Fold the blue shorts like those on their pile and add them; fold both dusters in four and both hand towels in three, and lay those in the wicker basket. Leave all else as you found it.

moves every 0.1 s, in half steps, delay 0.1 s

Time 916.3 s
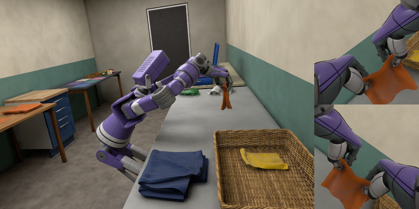C517 R590581557527596503596473497000t517543622i520559625m504557624r488554621e502571511 L596581580523596486413527540000t515457622i521443625m505442625r488446621e544571666

B502459500
B503459500
B503458500
R501502498 B503458500
B503458501
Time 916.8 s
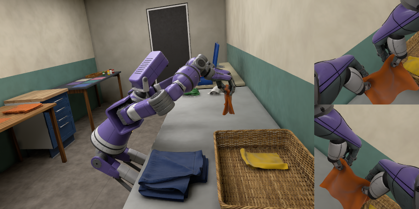C517 R587582536527596503596473497000t517543622i520559625m504557624r488554621e499571490 L593582558523596486413527540000t515457622i521443625m505442625r488446621e541571644

B503459501
B503460500
B503461500
B502461500
B502463500
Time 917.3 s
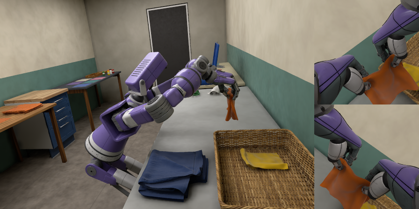C517 R584582513527596503596473497000t517543622i520559625m504557624r488554621e496571464 L590582535523596486413527540000t515457622i521443625m505442625r488446621e538571619

B502463500
B503464500
B503467500
B502468500
B502470501
